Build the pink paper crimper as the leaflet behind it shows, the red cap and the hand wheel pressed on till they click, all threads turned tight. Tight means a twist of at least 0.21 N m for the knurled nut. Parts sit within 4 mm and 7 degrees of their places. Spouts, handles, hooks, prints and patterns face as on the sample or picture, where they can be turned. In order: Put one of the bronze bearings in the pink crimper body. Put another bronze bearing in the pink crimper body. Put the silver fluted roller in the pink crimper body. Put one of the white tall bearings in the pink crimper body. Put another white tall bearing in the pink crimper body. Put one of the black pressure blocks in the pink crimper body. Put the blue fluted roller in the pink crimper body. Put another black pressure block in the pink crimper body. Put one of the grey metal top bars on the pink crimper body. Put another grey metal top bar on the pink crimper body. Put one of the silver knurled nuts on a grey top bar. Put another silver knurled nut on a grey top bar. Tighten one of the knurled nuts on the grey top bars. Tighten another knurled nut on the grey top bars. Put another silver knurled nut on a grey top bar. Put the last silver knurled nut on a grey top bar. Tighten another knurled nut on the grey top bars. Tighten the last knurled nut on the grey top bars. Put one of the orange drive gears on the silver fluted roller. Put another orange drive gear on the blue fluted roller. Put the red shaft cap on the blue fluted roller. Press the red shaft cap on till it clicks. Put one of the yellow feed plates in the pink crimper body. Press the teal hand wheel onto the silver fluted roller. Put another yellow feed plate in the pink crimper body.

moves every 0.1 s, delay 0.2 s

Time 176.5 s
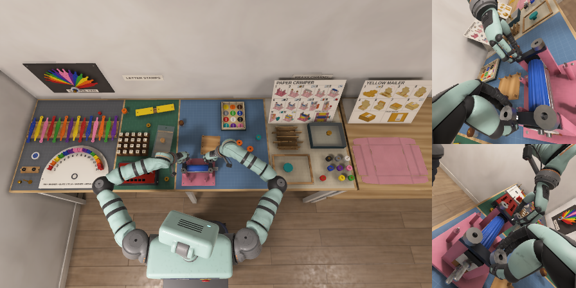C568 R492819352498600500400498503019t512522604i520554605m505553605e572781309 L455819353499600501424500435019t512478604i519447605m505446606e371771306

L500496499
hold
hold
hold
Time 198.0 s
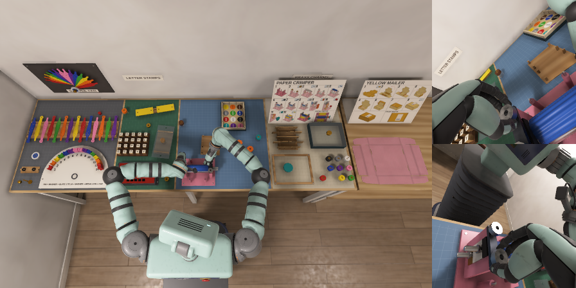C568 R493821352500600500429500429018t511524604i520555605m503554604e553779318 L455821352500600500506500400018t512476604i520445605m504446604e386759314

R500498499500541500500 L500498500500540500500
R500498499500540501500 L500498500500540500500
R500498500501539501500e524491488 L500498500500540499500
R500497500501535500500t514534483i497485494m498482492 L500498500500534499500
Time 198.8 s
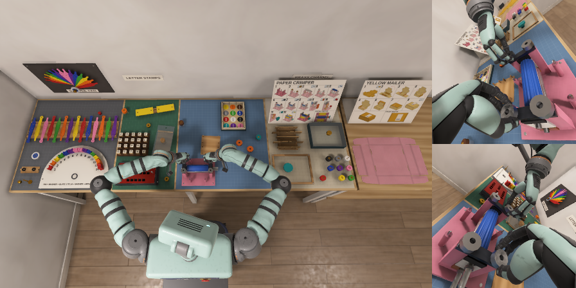C568 R492821352500600499405500532015t502527602i522554605m504554604e576776307 L454821353500600500413500451017t516475604i521444605m504446604e370767306

R499497494500528500500t511522492i497486496m500492497 L500497497501528501500t496465482
R498497494500527500500t510520493 L500497497501528500500
R497497494500525500500t511515495i497486496m500495498 L500497497500526500500t492465482m500511495
R498497494501516499500t509503500i498490497m500498500 L499497498500517500500
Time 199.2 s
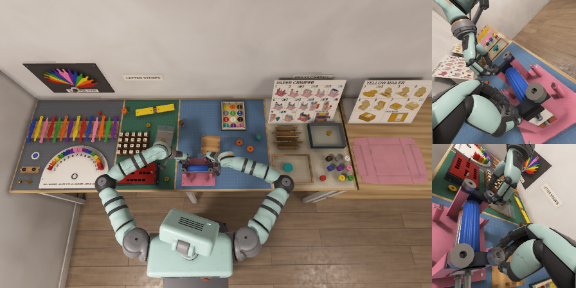C568 R493821354500600500427500569003t503535600i521555605m504547602e578772307 L455821353500600500400500491016t521476604i517444605m504448603e373771308

Rt509498502i498493498m501500500
Rt509495503i499495499m501501501 Lt489466483
Rt509493504i499496499m500502501
R499498497500500500500t510491504i499496499m500502501 Lt487466482m501512494
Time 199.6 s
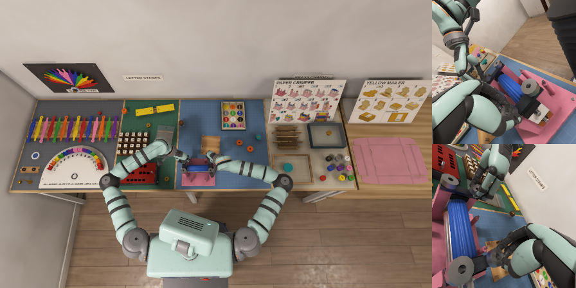C568 R493820354500600501442499581000t503540599i520553605m505548603e577771307 L455821353500600499401501510016t522475604i517444605m504448603e376774310

hold
R499499496t509495503i499495499m500498500
hold
R499499495 L500498498t492469485i501517494m500511495
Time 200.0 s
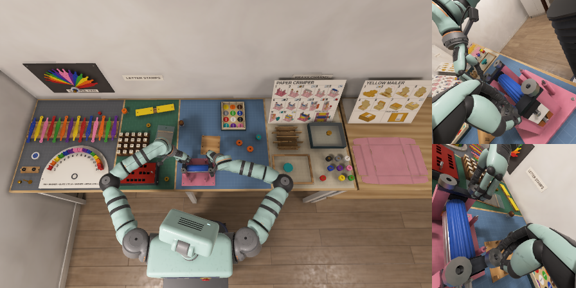C568 R493820354499600501442499582001t504538600i520553605m505550604e577771307 L455821353500600500401500510016t521475604i517444605m505447604e376774310

R498499494t509493503i500498499m500502500 Lt494487496i501507498m500505498
R497500492499499499500t509485504i500505500m500509501 Lt500501500i499500500m500500501
R497500491t509478504i500511500m500514501 L499498498501500501500i498499500m500499500
Rt509476504i500511500m500513500 L499498497t499501500i499498500m500498500
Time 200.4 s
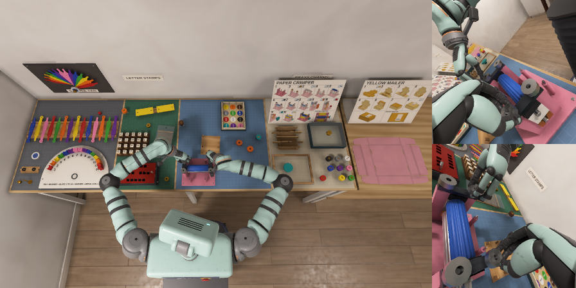C568 R493820354499600501442499582000t503537601i520552605m505549604e576771307 L455821353500600500401500510017t521475604i519444605m504447604e376774310

R498500492499498499500t511472505i500507500m500508500 L499498497500500500500t498501500i499498500m500497500
Rt514468505 L499497497500499500500t498504500i499495500m500495500
R499500491500499500500t516465504 L500497497500493500500t494510500i501491500m501491500
Rt519462503 L501497498501486500500t493508500i502492500m501493501
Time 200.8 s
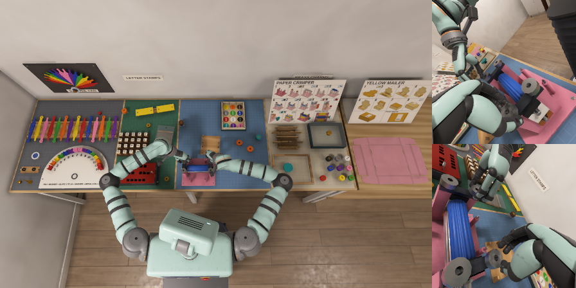C568 R493820354500600500441500580016t503535599i520564605m505564605e576770308 L454821353500600500400500510023t522478604i517441605m504444604e376774310

R500500489t521460502 L501497498501474500500t494504500i502497500
Rt525458501 L500497496501465500500t496501500i502501500
R500501487499499500500t525457499 L500496495501474500500i501503500m500499500
R500502487499498500500t524456498 L501496495500490499500
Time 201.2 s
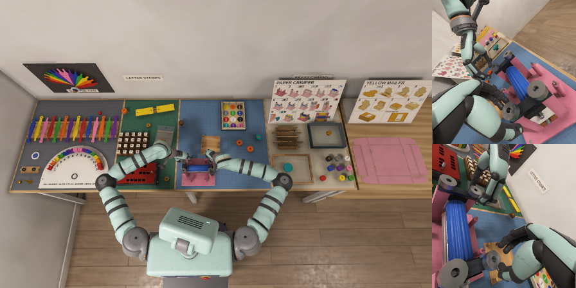C568 R493820355500600501440499580022t504530601i520564605m505564605e576770308 L454821354499600500402499479038t515486604i519433605m505437605e373771308

R500501490501494499500t515475498
R499499499500486499500t495512502 L500499499500500500500
R498501503499475500500t490522503
R499501503499465500500t490510502i500498500m500498500 L500501503500499500500t499499500i500501500m500501500
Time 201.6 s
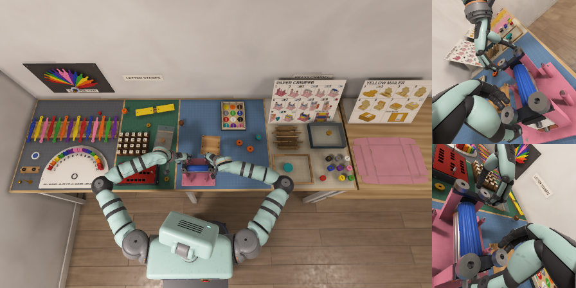C568 R493820351500600501436500577061t526490601i520564605m505564605e577771307 L455820352500600500407500464037t513486604i520436605m505436605e371768307

R501499500500460500500i500492500m500493500 L500499500500485501500t499493500i500507500m500507500
R501497498501459500500t497503500i500488500m500488500 L499498497500469501500t499489500i500511500m500511500
R500497497501472501500t498510500i500494500m500495500 L500497497501474500500t500489500i500510500m500510500
Ri500499500m500495500 Lt501493499i500503499m500503499
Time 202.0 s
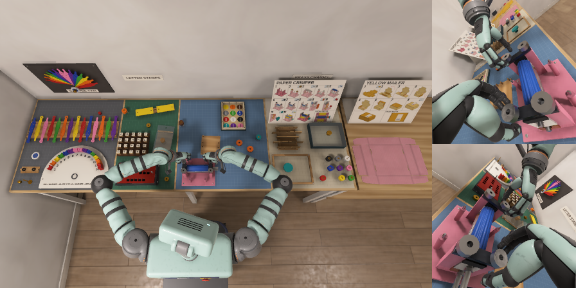C568 R492821352501600499407501538043t514506605i520561606m505562605e577773307 L454821353499600500411499455033t513484604i520438605m505438605e371767307

Rt500511499m500500499 Lt503481493i499508497m500506496
R501499500500502499500t500513500 L501498499499501500500t505468485i498515494m499512493
R501498499500510500500t500507499i499495499m500496499 L501498499500510499500t505466483i497517494m499513494
R501498498500520500500t501516495i499488496m500489496 L502497499500520499500t505465482i497520493m499514494
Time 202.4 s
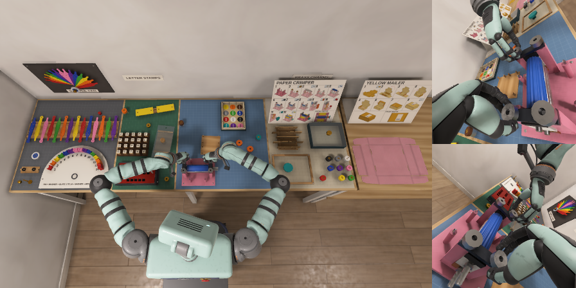C568 R492820352500600500401500514027t513516605i520556606m505556606e575776308 L454821353499600501424500436019t512477604i520444605m505446604e371764306

R501499498500524500500t503529487i498482493m499482492 L502497499500525500500
R501498499500526500500t506534483i497481492m499480490 L502498498500527500500i498521492m501512495
R501497499501527500500t507535483i496480492m499480490 L502498498500527500500i498522491
R501497498501526500500t509534485i496481493m498480491 L503497497500527500500
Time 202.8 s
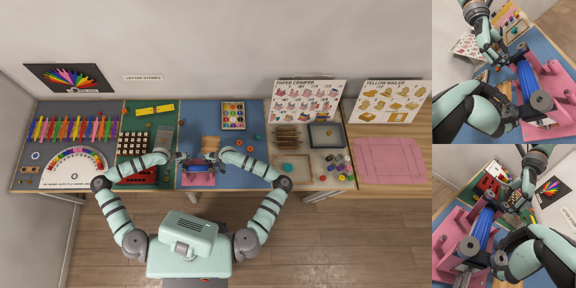C568 R492821352500600499410500543018t510522604i521553605m505554605e577773307 L454821353499600500408500460016t517475604i519443605m503450603e371766306

R501497498500526500500t510527489i496485495m498484493 L503497495500528500500t496466482i497523491m500508496
R501497498500526500500t512527489m499484493 L502498495500527500500
R501497497500517500500t513525490i494487495m497485493 L502497495500519499500t492467483m500507497
R501498497500507500500t515523492i495488496m497485494
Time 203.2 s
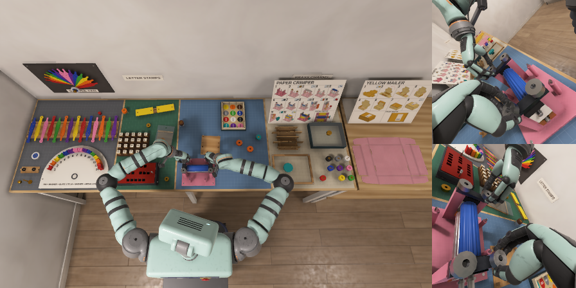C568 R492821353500600500430500571016t506523603i523550605m507553605e577769307 L454821354499600500400499494015t522475603i521442605m505452603e374771309

Rt517519494i496490496m497487495 Lt489467483i500525490
Rt517517495i497490496m498488495
Rt516514496i497491496m498489495 L501498497500500500500t488467483i501526490
Ri497490497 Lt487467482m501505497
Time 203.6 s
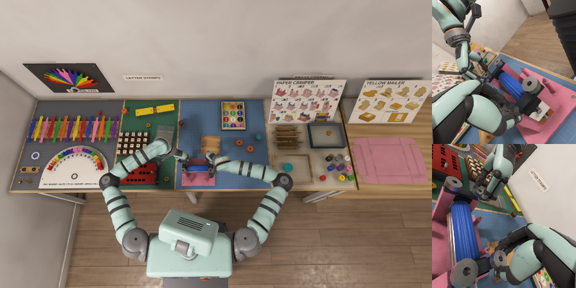C568 R492820353500600500441500581017t505523603i521552605m506554606e576768308 L454821354500600500400500509014t523474603i516441605m504453603e376773310

Rm500490496 Lt486467482i496524491
Li490518493
L500498498500500500500t487467482i491520492
Ri496487495 Lt487467482i495523491m501508496
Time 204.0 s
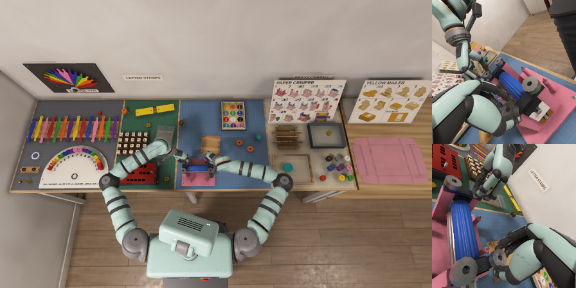C568 R492820353500600500441500581017t507523603i521553606m505552605e576768308 L454821354500600500400500508014t521474603i524443605m504452603e376773310

hold
Lt510470484i493524491m500513493
Lt514485493i492521493m499513494
hold
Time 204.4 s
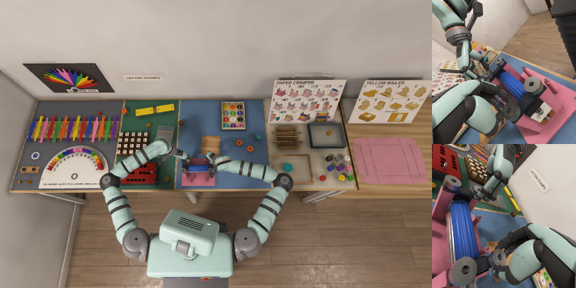C568 R493821353500600500441500581017t508523603i521555606m505551605e576768308 L455821354500600500400500507000t502454594i525446605m506453602e377773310

R496497494i498486496m500495498 Lt513487493i495521492
Lt514484490i494521492m500515493
Rt509511497i499488496m500496498 Li494521491
Rt504504499i499495498m500498499 L494498497501501500500t512491494i497516493m501511494
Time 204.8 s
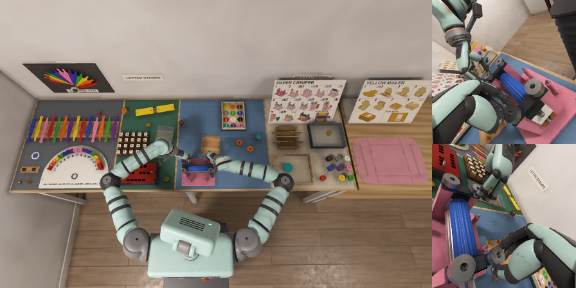C568 R493821353500600500442500581016t511524603i519555606m505549604e576768308 L456821354500600500400500508000t503455596i522449605m503452604e377773310

Rt500499500i499500500m500500499 L495498497501502500500t509511504i500502498m501497500
R495498495499499500500i499501500m500501500 L495498497500502500500t506528507i500490500m501485502
R496498495t501498500i500501500m500501500 L495498496t505532507i499487500m501482502
R497498496500499500500t502498500i500502500m500502500 L496499495t508535507i500488500m500487501
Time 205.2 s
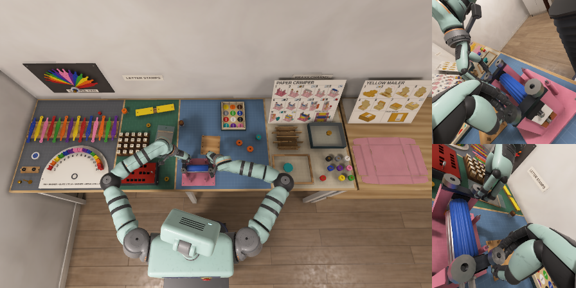C568 R493821353500600500442500581019t509523603i519557606m505551604e576768308 L456821354500600500400500509000t503457596i521447605m505450605e377773310

Rt502496500i500504500m500504500 L495501495t512537507i500494500
Rt502492501i500508499m500512500 Lt518528503i500499500
Ri501506499m501513500 Lt506504501
Rt501496501i501503500 Lt499492500m500501499
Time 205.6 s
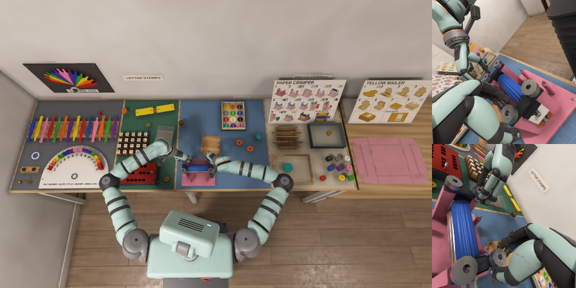C568 R493820353500600501441500581024t511520603i519560606m505554605e576768308 L455821352500600500400500510040t509488604i520435605m505435606e376773310

R501499500t501499500i501500500m500502500 Lt496488500
Ri500499500m500498500 Lt497492500
hold
R500496498 L500495499
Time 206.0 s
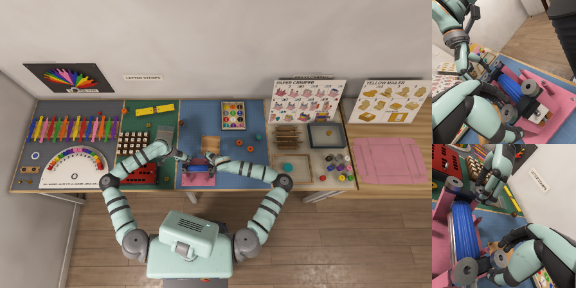C568 R492820352500600500441500581039t512514604i520565606m505566605e576769308 L455821352500600500400500510040t514488604i520436605m505436605e376773310

R500489498 L500489499
R502484500t500495500i500505499m500505500 L498483498500499500500
R506482504t500492500i500508499m500508500 L493479498500496500500
R513486510501500498500i500507500 L485480497500492500500
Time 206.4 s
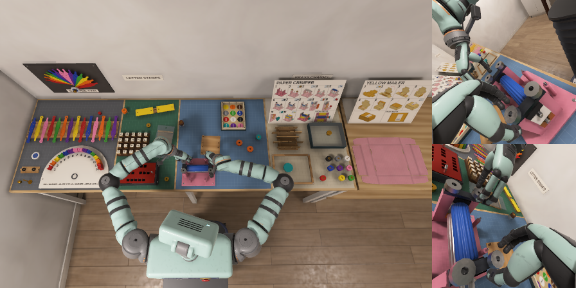C568 R492818352500600500441500581038t512514604i520565606m506564605e576767308 L455818353500600500400500510037t513486604i520436605m505436605e377772310

R523498520502500497500m500504500 L477487496500487500500
R531507528503499497500 L471493496500483500500
R535510531503499497500 L469494496500482500500
R536510531503499496500 L469494496500482500500
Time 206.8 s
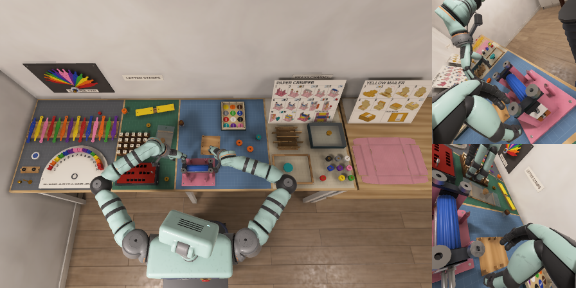C568 R500815359503600502440500580053t512507604i520572605m506572605e578765306 L447811352500600500400500494037t513486604i520436605m505436605e370767306

R536511530503498496500 L469494496500482500500
R536510531504498496500 L469494496500482500500
R536510531504499496500 L469494496500482500500
R535510530503499496500 L470494496499482500500
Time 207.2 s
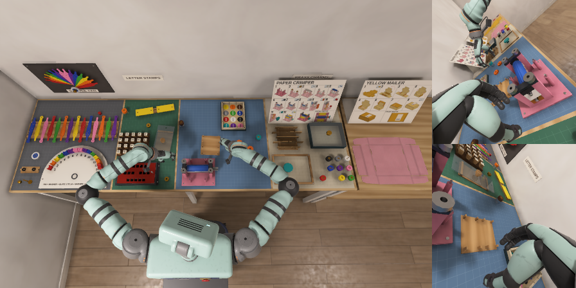C568 R517820374508600506438500579053t512507604i520572605m506572605e582768303 L433809351500600501406500466037t513486604i520436605m505436605e359763295

R535510531503499496500 L470494496499482501500
R531514528504499496500 L469494496500483501500e489487477
R522520519504499496500 L469494496500483500500
R513523510503499497500 L471494496500483500500
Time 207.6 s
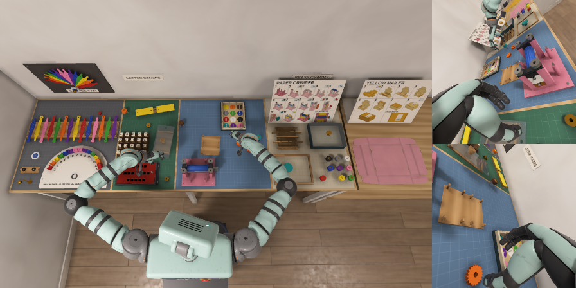C568 R533826388513599510437501578053t512507604i520572605m506572605e581773304 L419807349500600500419500441037t513486604i520436605m505436605e351758284

R505520503502499498500 L477495496500486500500
R501513499 L485496497500491500500
R500505499501500499500 L493498498
L498499499500499501500
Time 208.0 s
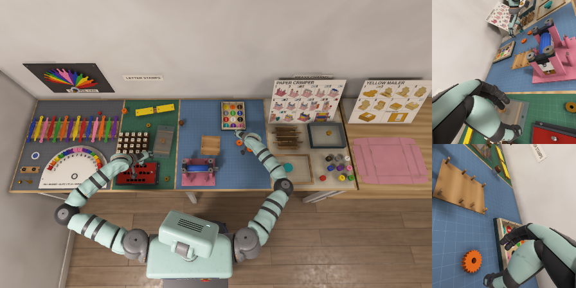C568 R538834392517598513436500577053t512507604i520572605m506572605e579779305 L408806348500600500433500425037t513486604i520436605m505436605e347754274

R499499499
hold
L501498499
hold
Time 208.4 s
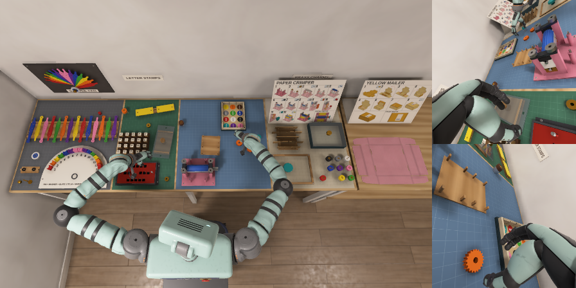C568 R538836393518597514436500577053t512507604i520572605m506572605e579779305 L406806348499600500436500423037t513486604i520436605m505436605e346753273

L501498499
hold
R500498498
hold
R500498499
hold
R500504499
R500513499
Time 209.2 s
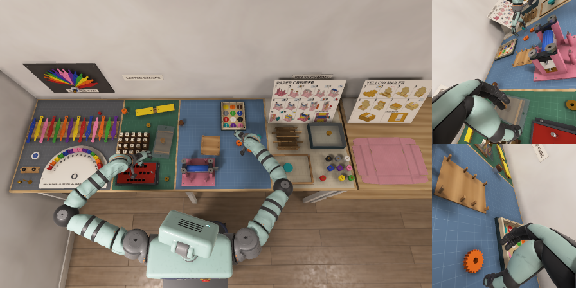C568 R538836393518597514436500577053t512507604i520572605m506572605e579779305 L406805348499600500436500423037t513486604i520436605m505436605e347753273

R500522499
R500528499
R499525499501500501500
R500517498
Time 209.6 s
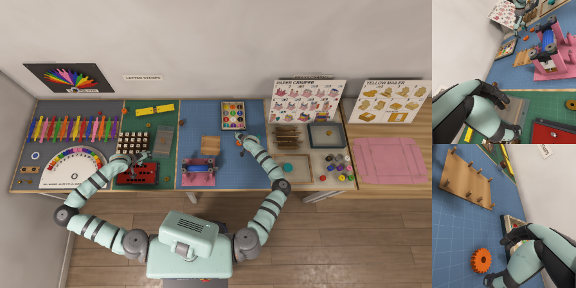C568 R537844393517597514436500577053t512507604i520572605m506572605e577783305 L406805348499600500436500423037t513486604i520436605m505436605e347753273

R500509498
hold
hold
Rt500503500i500498500m500498500
